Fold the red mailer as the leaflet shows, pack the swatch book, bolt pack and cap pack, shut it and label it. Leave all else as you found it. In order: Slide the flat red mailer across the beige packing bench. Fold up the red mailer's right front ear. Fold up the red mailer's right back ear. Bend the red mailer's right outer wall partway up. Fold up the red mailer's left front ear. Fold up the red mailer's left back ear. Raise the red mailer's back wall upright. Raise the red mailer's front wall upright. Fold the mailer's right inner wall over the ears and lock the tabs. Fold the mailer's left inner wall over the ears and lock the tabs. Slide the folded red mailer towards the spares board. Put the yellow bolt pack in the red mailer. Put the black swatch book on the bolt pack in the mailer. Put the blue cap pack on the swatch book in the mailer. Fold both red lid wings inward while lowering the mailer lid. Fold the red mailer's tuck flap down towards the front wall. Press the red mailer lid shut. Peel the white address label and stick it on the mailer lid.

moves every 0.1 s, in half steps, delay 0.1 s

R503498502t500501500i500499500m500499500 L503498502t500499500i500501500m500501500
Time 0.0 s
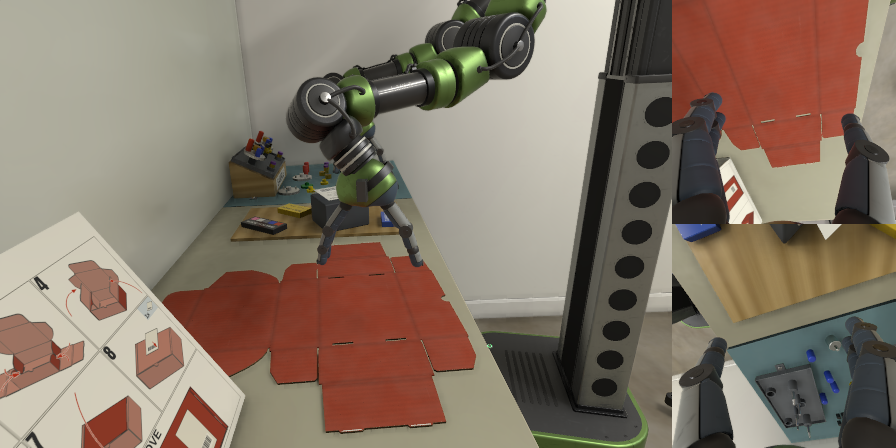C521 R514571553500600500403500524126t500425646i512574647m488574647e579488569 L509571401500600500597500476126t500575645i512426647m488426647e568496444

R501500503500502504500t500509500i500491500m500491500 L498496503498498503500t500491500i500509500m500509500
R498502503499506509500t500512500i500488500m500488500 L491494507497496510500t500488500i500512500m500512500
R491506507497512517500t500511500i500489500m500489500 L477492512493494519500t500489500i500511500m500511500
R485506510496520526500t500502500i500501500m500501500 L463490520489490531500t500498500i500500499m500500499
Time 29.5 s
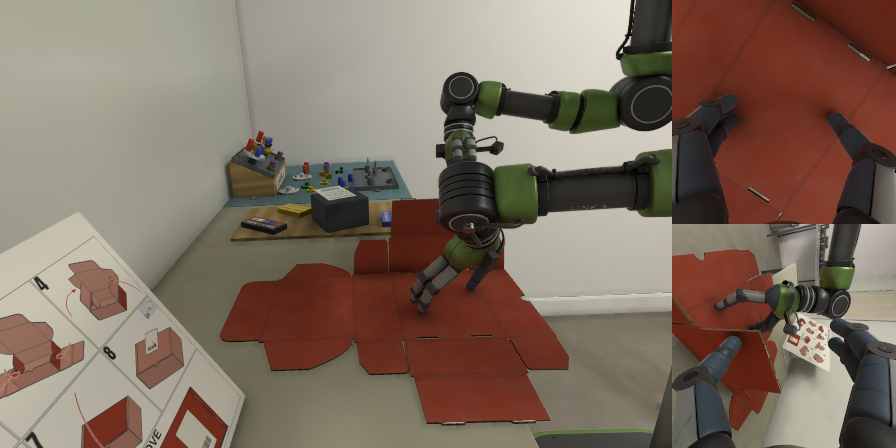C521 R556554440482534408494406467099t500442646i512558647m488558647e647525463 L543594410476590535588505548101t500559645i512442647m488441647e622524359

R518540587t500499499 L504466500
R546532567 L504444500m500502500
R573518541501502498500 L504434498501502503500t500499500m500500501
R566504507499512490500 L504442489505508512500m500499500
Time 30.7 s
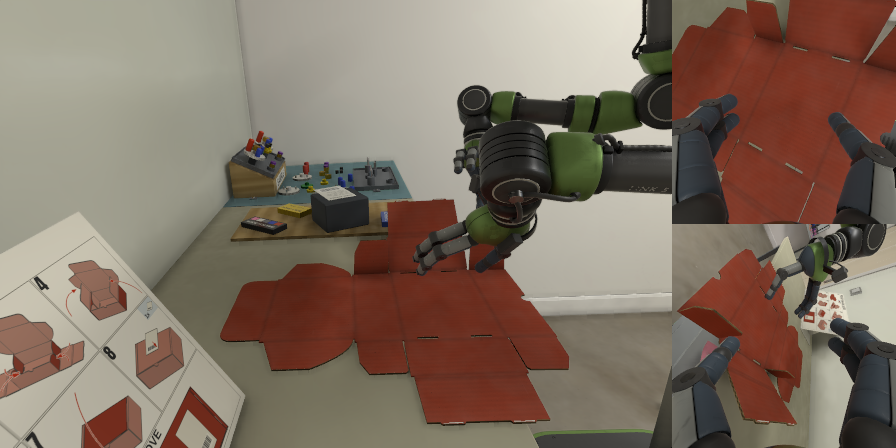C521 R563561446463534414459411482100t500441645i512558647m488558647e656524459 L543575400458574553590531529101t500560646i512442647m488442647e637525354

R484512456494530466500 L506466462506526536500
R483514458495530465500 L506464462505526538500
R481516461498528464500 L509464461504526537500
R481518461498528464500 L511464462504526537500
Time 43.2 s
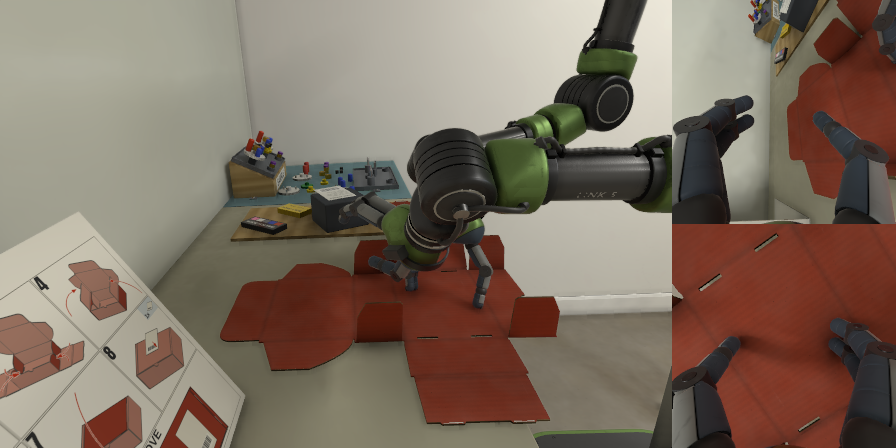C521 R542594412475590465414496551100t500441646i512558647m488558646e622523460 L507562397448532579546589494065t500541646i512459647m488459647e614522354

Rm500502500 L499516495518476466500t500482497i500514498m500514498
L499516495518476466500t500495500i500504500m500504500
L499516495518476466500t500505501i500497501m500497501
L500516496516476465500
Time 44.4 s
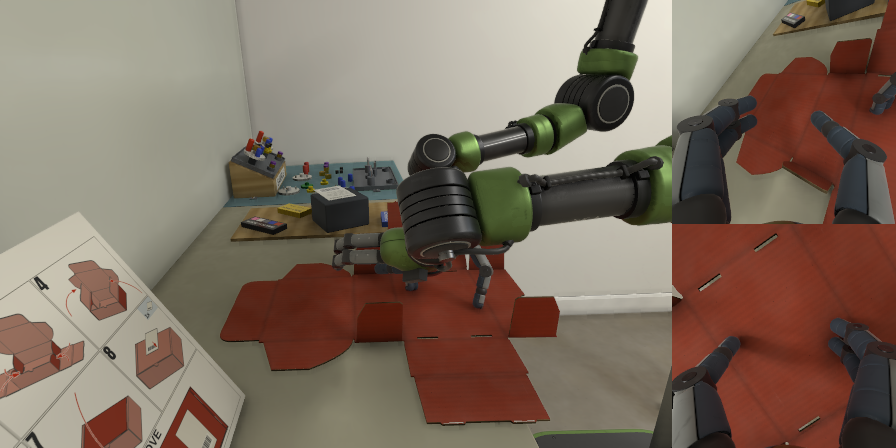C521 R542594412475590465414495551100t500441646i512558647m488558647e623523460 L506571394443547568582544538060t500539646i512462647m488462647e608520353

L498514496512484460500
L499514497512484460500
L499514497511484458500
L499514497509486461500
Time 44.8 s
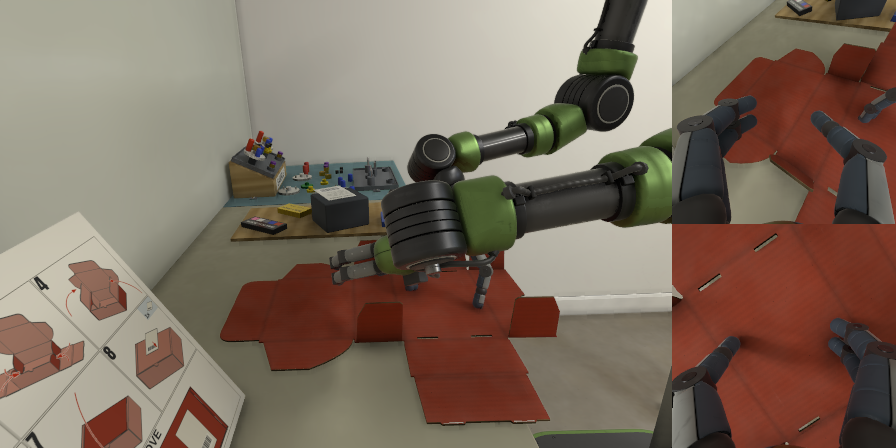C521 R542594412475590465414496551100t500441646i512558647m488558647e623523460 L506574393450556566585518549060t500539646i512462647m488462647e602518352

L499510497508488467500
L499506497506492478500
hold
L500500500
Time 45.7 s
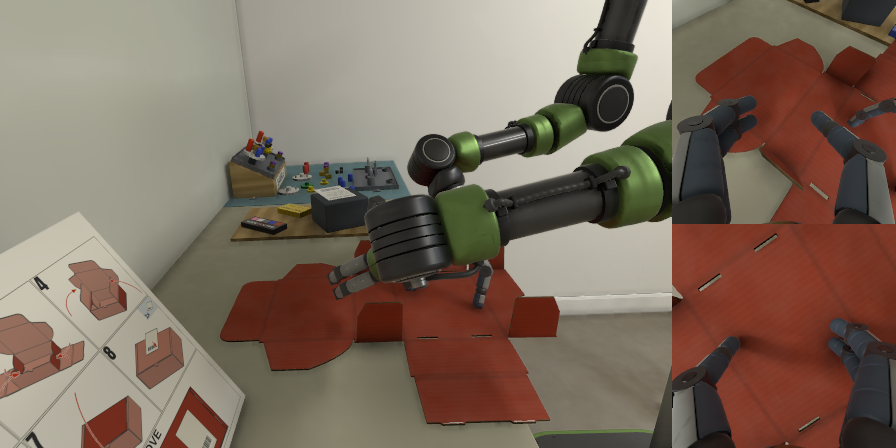C521 R542594412475590465414495551100t500441645i512558647m488558647e622523460 L506578393455561565584503554060t500539646i512462647m488462647e598516352

R504516500 L506560506498504499500
Rm500502499 L507560504
R504516500 L505554503t500496500i500504500m500504500
Rt500499500 L512534500500500500500t500488500i500512500m500512500
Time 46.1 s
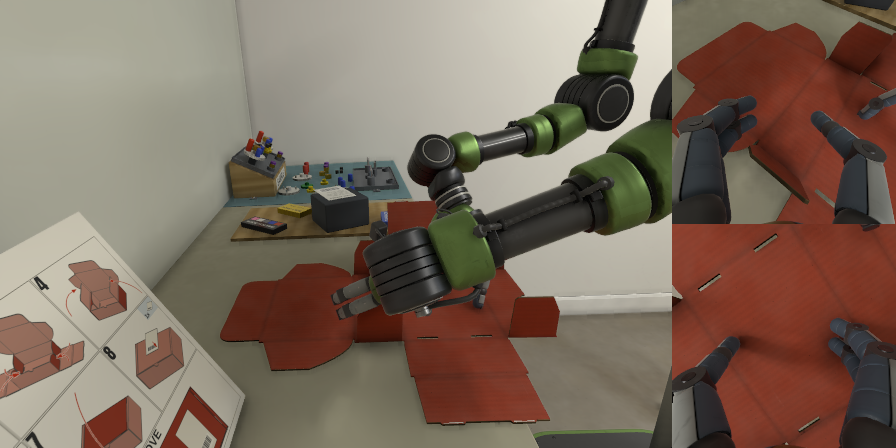C521 R542594412475590465414496551100t500441645i512558647m488558646e622523460 L507588394457562566585503553059t500539646i512463647m488463647e592513352

Rm500502500 L515512498503498502500t500488500i500512500m500512500
L520490498508498502500t500487500i500513500m500513500
Rm500502501 L518478497511498504500t500487500i500513500m500513500
L517470499514498504500t500497499i500502499m500504499
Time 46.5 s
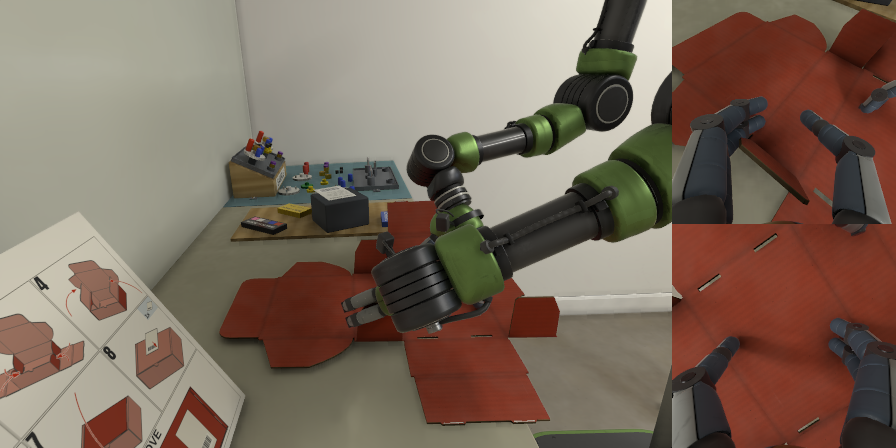C521 R542594412475590465414496551100t500441645i512558647m488558646e622523460 L509588394455559568584502554031t500523646i512477647m488473648e595515352

L522468499517498503500t500492495i500505497m500509496
Rm500502501 L526466499519498504500t500484491i500511494m500517493
L531466499520498505500t500477488i500517493m500522492
L534466497523496504500t500483492
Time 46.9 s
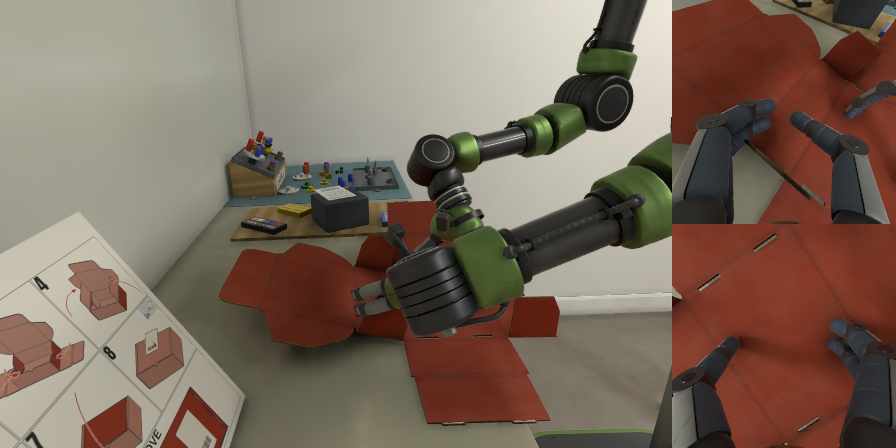C521 R542594412475590465414496551100t500440645i512558647m488558646e622523460 L512582394454551573584499554004t500507638i512488642m488483644e600517351

Rt500500501m500503501 L537470496524496503500t500487495i500513496m500519494
L539474497528494500500t500493499i500509498
L540478498528494500500t500499502i500505500m500510498
L541482497531494499500t500518510i500490506m500491506
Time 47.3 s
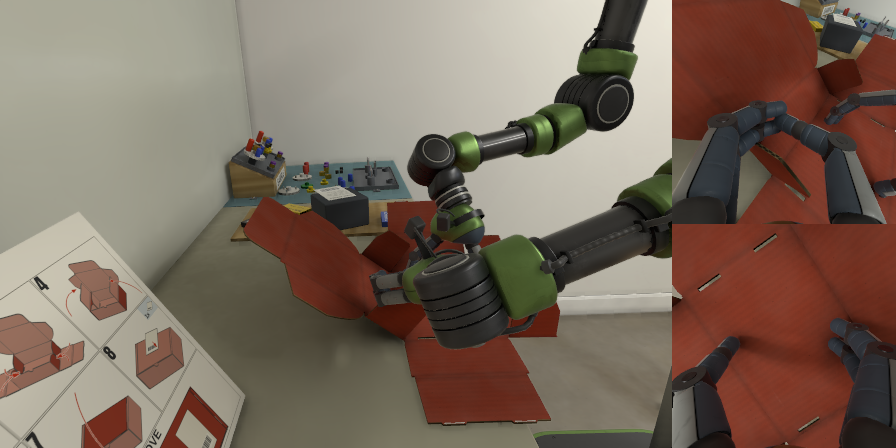C521 R542594412475590465414496551100t500441646i512558647m488558647e622523460 L517577393451539578583492556000t500499636i512494641m488492642e607520350

L543486495529496498500m500489506
Rt500501500 L543488495530496497500t500515507m500489505
L543492498529496494500m500496502
L545496499529496494500m500501500
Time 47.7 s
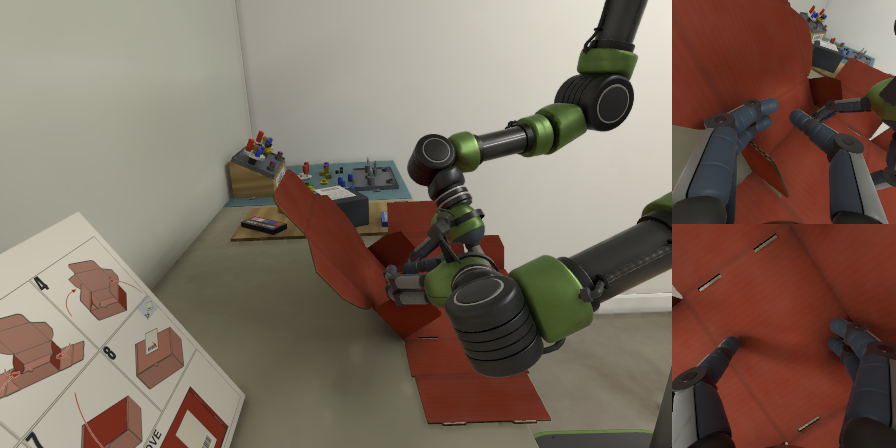C521 R542594412475590465414495551100t500441646i512558647m488558647e622523460 L522575393450528582582484555017t500516645i512485646m488478649e610521350

L545502499527496493500i500499500m500504499
Rm500503500 L545506499526498492500m500506498
L542510499524498491500m500506498
R502516501 L538512499524498491500m500505499
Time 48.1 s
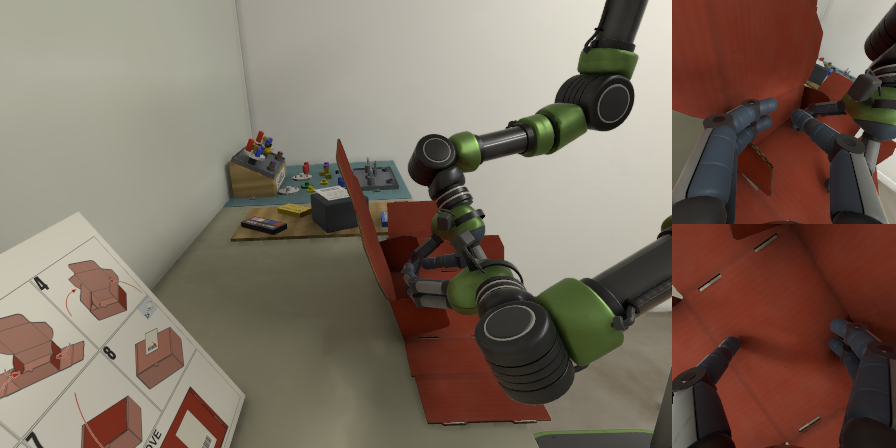C521 R542594411475590465414495551100t500441645i512558647m488558647e622523460 L529574392449517584580474554017t500517645i512484647m488481648e614522350

L531512499521498492500m500504499
L519512500517500491500
Rt500499500 L510510503511500493500
L504510505510500492500m500499500
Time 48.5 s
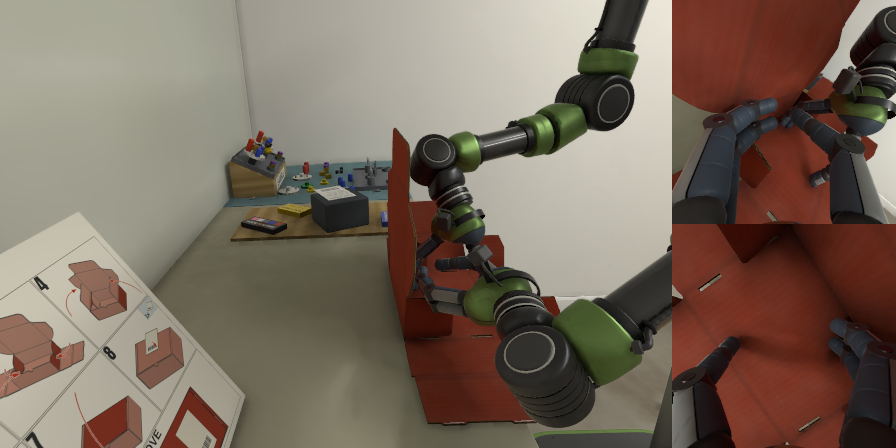C521 R542594411475590465414495551100t500441645i512558647m488558647e622523460 L533575392449510586579465551014t500517645i512484647m488486646e614522349

L506514506508500491500
L506514506m500497500
hold
Lm500495501
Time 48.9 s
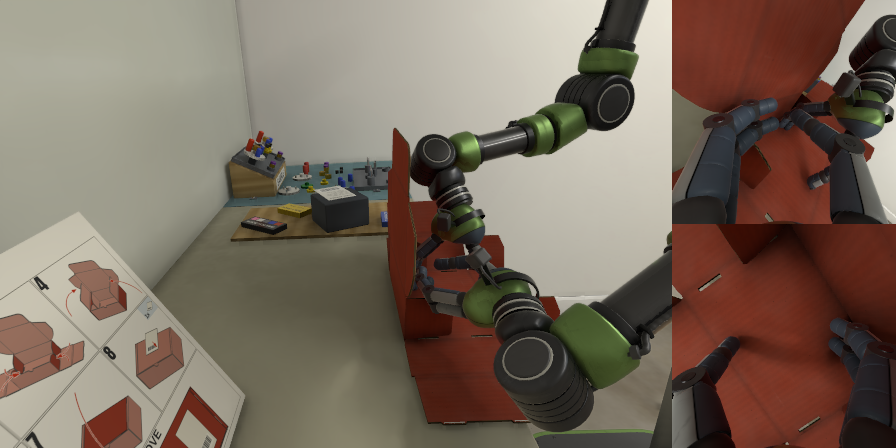C521 R542594411475590465414495551100t500441645i512558647m488558647e622523460 L533575392449509586578463550013t500517645i512484647m488488645e612521349

Lm500494502
Rm500502499 Lm500493502
Rt500499501 Lm500493502
R503506502 Lm500492502
R506486501
R509468501 Lm500491503
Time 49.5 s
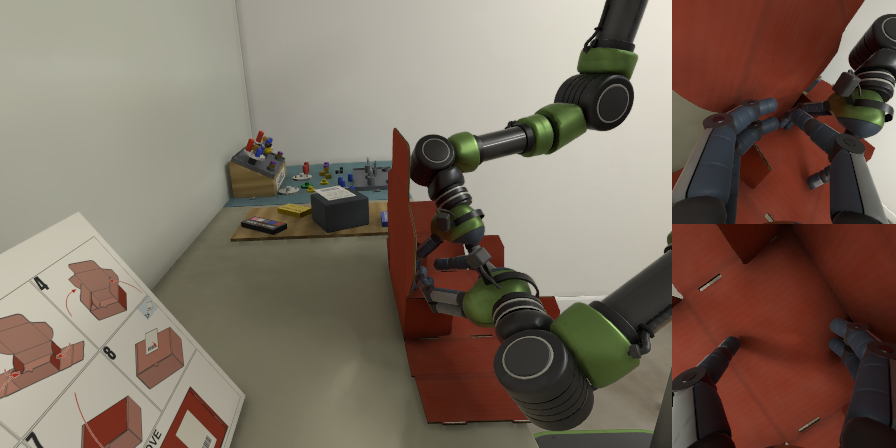C521 R542594412475590465414496550100t500441646i512558647m488559646e622523460 L533575392449509586578463550014t500517645i512484647m488488646e613522349

R510448499m500500501 Lm500490503
R518450501492500505500t500507500i500492500m500490501 Lm500489503
R532464501480504509500t500510500i500488500m500486501 Lm500488502
R546480501469506517500t500510499i500488500m500488500 Lm500488502
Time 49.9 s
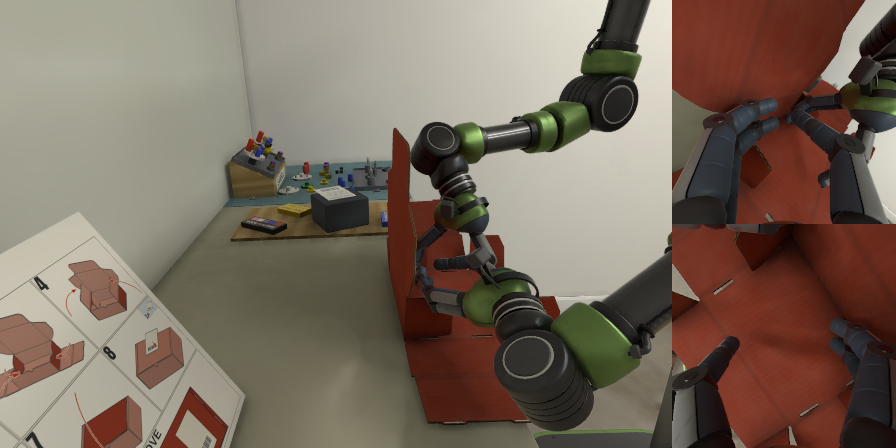C521 R544587411474590464414496551094t500443646i512554647m488555647e628524462 L533575392449509585578463551014t500517645i512484647m488487646e613522349

R554486499463510520500t500510499i500488500m500489500
R557488499459512522500t500510500i500488500m500489500 Lm500487503
R559488498460514520500t500512500i500495500m500490500
R562486497460516520500t500505500i500495500m500495500 Lm500487502
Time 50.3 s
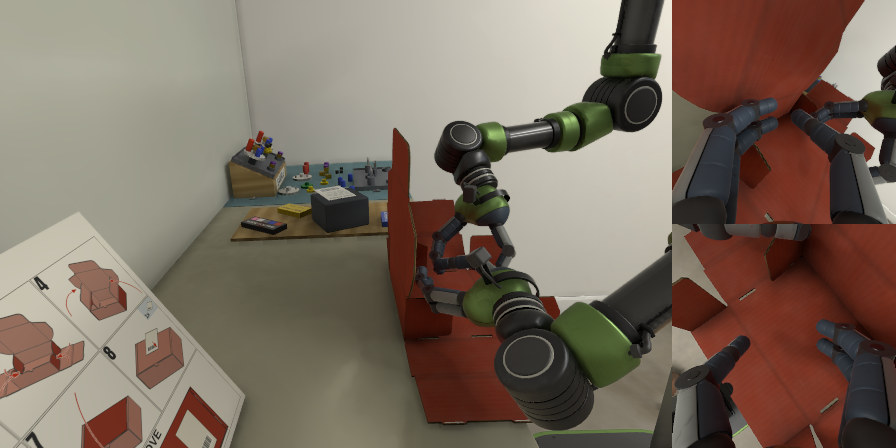C521 R553584411462577448417498556067t500456646i512539647m488541647e645525466 L533575392449509585578463550015t500517645i512484647m488486647e613522349

R563486496460518520500t500505500m500497500 Lm500487502
R567484493462520521500i500496500m500497500
R572484492462520521500t500508499i500493499m500493499
R581488485464520521500t500503500i500498500m500498500 Lm500487502
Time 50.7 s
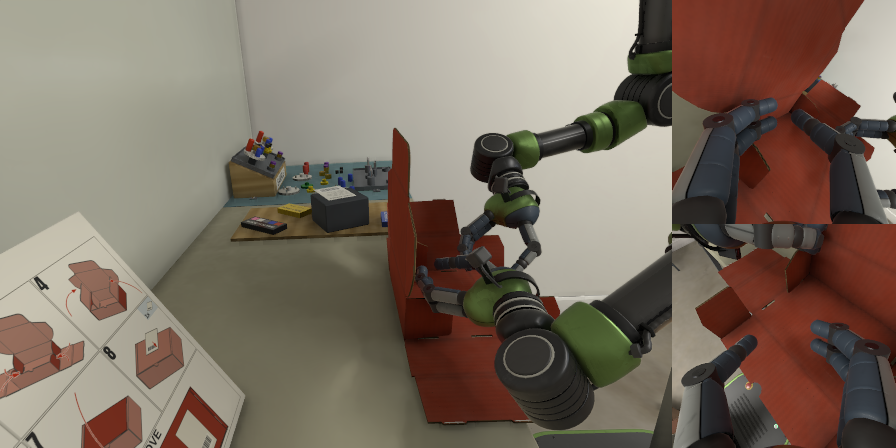C521 R564581409448558438424502565057t500462646i512536647m488536647e662523468 L533575392449509586578463550015t500517645i512484647m488485647e613522349

R590496474464516521500t500499500i500501500m500501500 Lm500487502
R593512457467512520500t500497500 Lm500487502
R589532441472504520500 Lm500487502
R580550431480498518500 Lm500487502
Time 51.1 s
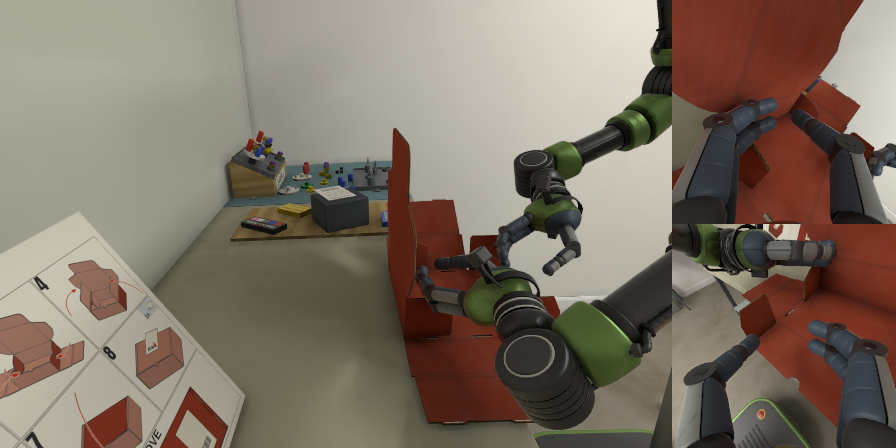C521 R578580404436538433430506571055t500463645i512535646m488535647e674518476 L533575392449509586578463550015t500517645i512484647m488484647e613522349

R574562426489494519500
R563562428495492516500
R554554441502492513500
R536536459504492509500
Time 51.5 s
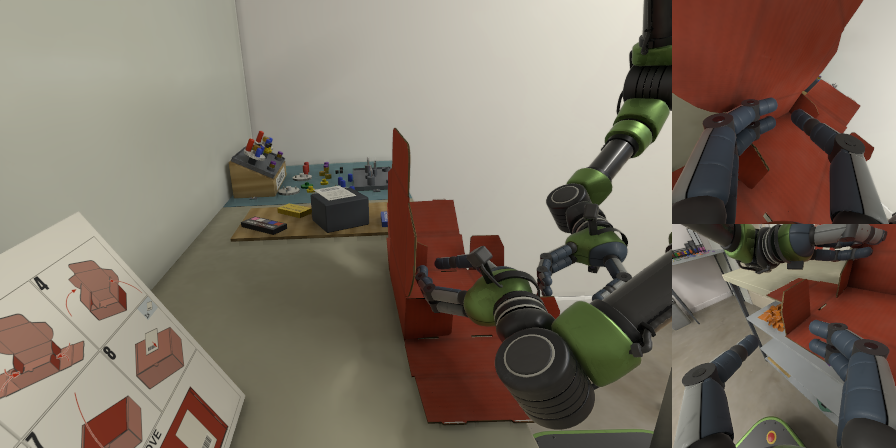C521 R589588393434527430428504569056t500463645i512535646m488536647e667519484 L534575392449509586578463550015t500517645i512484647m488484647e613522349

R520520477
hold
hold
hold
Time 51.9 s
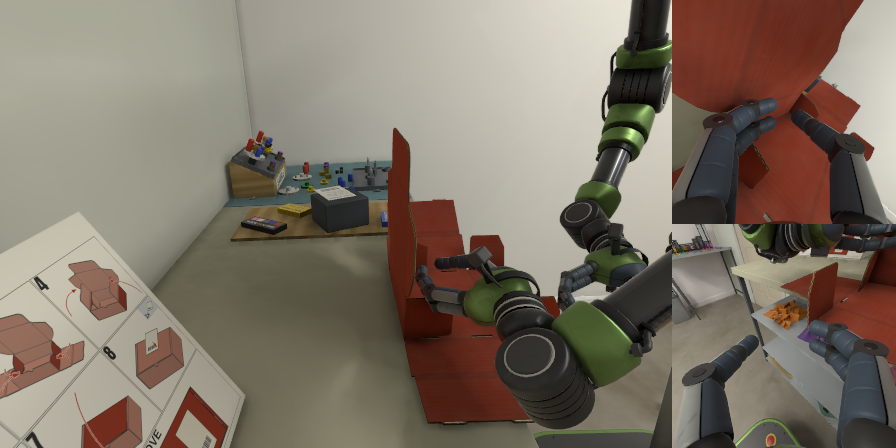C521 R594593388436526428425500566056t500463645i512535646m488536647e660521486 L533575392449509585578463550015t500517645i512484647m488484647e613522349

hold
hold
R496500500
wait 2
R497502498
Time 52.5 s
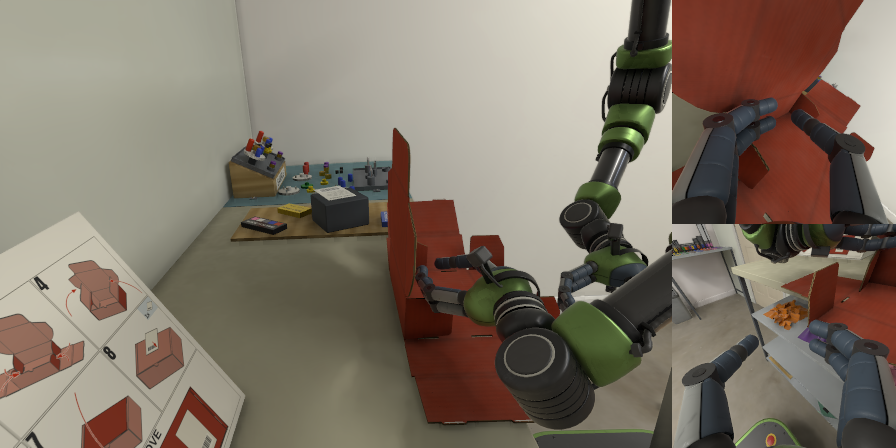C521 R594593388436526428425500566056t500463645i512535646m488536647e661521486 L533575392449509586578463550015t500517645i512484647m488484647e613522349

hold
hold
hold
R497516498
R495534497
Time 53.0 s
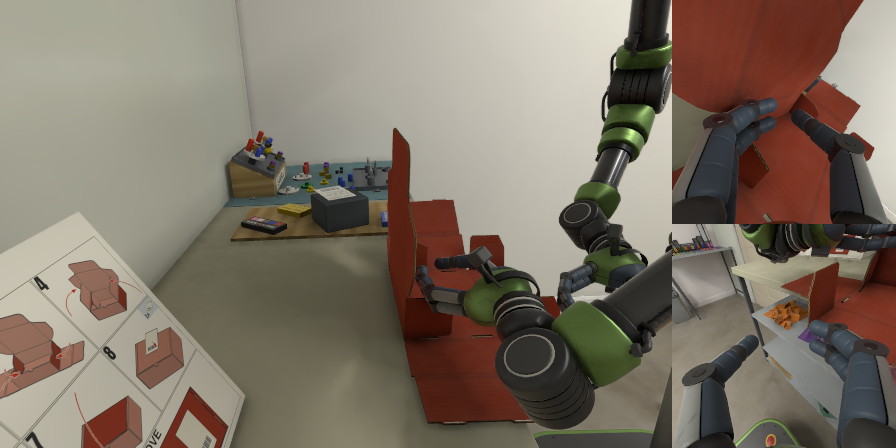C521 R594593388436526428425500566056t500463645i512535646m488536647e660521485 L533575392449509586578463550015t500517645i512484647m488484647e613522349

R492556493 Lm500487503
R487566490
R473562491
R455546494
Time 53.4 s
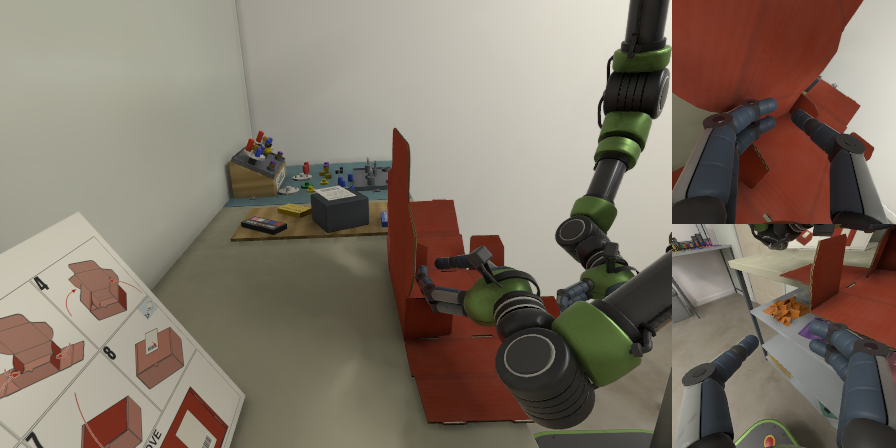C521 R592602387436526428425500566056t500463645i512535646m488536647e656523480 L534575392449509585578463550016t500517645i512484647m488484647e613522349

R437524497 Lm500488502
R428504499
R448480502
R471462502
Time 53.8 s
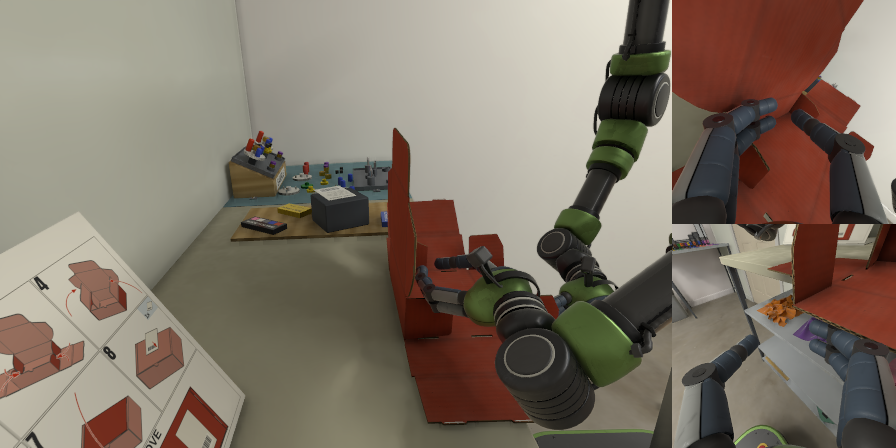C521 R582605386436526428425500566056t500463645i512535646m488536647e648525471 L533575392449509585578463550015t500517645i512484647m488484647e613522349

R488448500 Lm500488501
R491444499i500501500
R482444499
R477448500
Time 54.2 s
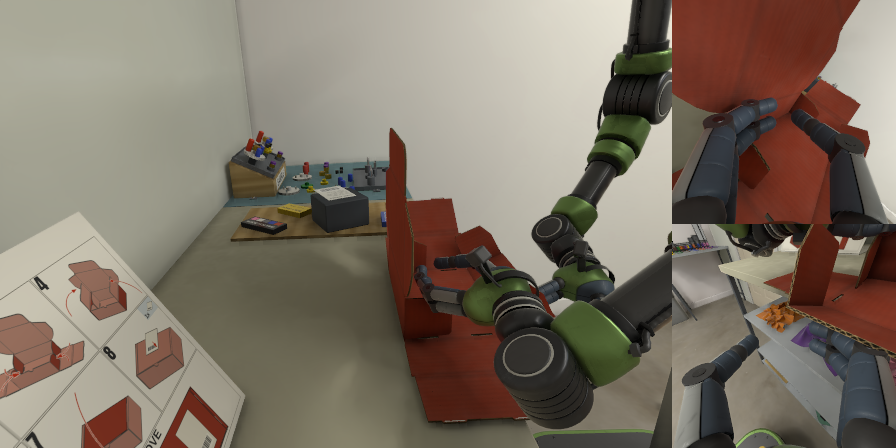C521 R580597386436526428425501566056t500463645i512535646m488536647e654524474 L533574392449509586578463550015t500517645i512484647m488484647e613522349

R465452500
R461458500
R453466500i500502500
R453474500
